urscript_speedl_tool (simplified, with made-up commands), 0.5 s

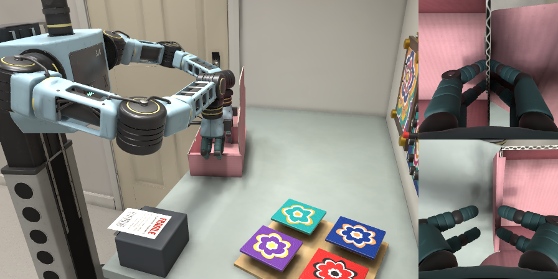R -7 448 876, 0 100 0, 16 0 99, 23, tips 19 -20 110, 19 20 109, -19 20 109, -19 -19 109. L 35 497 1127, 1 100 0, 15 0 99, 0, tips 18 6 130, 19 -7 131, -19 -6 129, -19 7 130. Base. Camera 517, -2 40 91, 100 5 0

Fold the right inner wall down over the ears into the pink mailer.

right: speedl(in_tool([0.001, 0.003, 0.018, 0.00, 0.00, 0.00]), a=5)
right: rq_move(201)
right: set_thumb([0.000, 0.000, -0.002])
right: set_index([0.000, 0.000, 0.000])
right: set_middle([0.000, 0.000, 0.000])
right: set_ring([0.000, 0.000, 0.000])
left: speedl(in_tool([0.000, 0.001, 0.000, 0.00, 0.00, 0.00]), a=5)
left: rq_move(255)
left: set_thumb([0.000, 0.000, 0.000])
left: set_index([0.000, 0.000, 0.000])
left: set_middle([0.000, 0.000, 0.000])
left: set_ring([0.000, 0.000, 0.000])
set_base([0.000, 0.000, 0.000])
